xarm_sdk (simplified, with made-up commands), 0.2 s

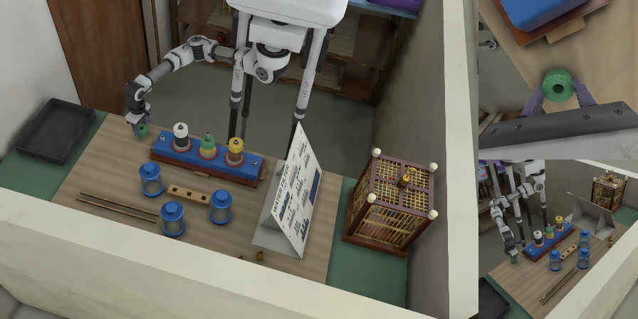R 470 -485 43, 1 0 -100, 99 -17 1, 54. Base. Camera 1520 170 1446, -59 -12 -80, -28 96 7
arm.set_servo_cartesian([470.4, -484.7, 42.8, 179.4, -0.1, 80.1])
arm.set_gripper_position(416)
base.move(0.0, 0.0, 0.0)

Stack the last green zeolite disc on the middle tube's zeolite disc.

arm.set_servo_cartesian([470.4, -484.7, 77.8, 179.4, -0.1, 80.1])
arm.set_gripper_position(391)
base.move(-0.1, -0.2, 0.0)
